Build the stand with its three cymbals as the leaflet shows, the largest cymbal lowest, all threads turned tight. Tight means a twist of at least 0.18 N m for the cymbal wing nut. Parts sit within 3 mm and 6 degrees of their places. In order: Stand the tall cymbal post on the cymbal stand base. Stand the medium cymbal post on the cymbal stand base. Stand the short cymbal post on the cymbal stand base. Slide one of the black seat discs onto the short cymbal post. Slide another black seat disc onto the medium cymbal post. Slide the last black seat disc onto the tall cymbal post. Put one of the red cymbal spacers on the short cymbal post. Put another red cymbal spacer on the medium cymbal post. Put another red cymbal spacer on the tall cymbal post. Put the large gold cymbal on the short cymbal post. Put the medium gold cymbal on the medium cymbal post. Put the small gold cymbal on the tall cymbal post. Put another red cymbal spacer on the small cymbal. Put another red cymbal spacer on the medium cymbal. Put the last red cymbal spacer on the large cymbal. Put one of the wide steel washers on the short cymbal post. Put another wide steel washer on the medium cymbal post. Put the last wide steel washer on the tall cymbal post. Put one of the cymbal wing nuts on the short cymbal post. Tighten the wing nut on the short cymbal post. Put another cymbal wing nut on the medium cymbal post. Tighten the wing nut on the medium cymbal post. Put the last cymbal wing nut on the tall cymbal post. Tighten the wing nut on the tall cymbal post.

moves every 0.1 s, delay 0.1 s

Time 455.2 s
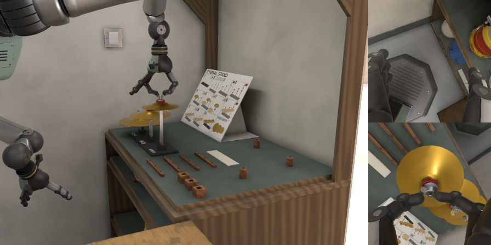C514 R476554575500600500408500538016t500483629i523603629m500516631r477603629e482463505 L379637532510583555599494492126t500576645i523426647m500426647r477426647e316568549

R499499499500560499500e500502502
R499499499500561500500m500499500e499498501
R499499499500560500500
R499498499500557500500e500502501
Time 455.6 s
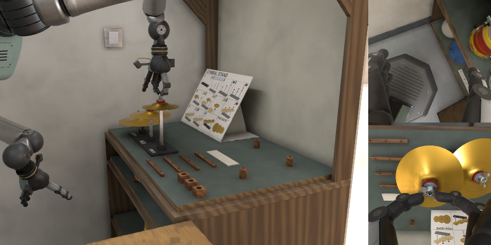C514 R476554575500600500473500596016t500482629i523603629m500516631r477603629e482463505 L379637532510583555599494492126t500576645i523426647m500426647r477426647e315568549

R499499499500534500500
R498499500500513499500
hold
Rt500501500
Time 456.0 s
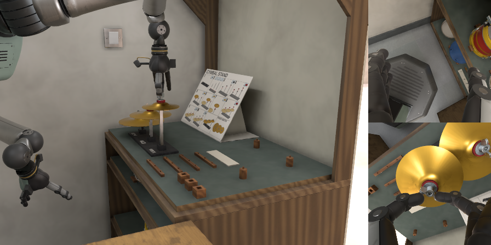C514 R476554575500600500504500600016t500482629i523603629m500516631r477603629e482463505 L379637532510583555599494492126t500576645i523426647m500426647r477426647e315568549

R499498499500495500500
R499496499500474501500
R499493500500453501500
R498492500500443500500e497490501
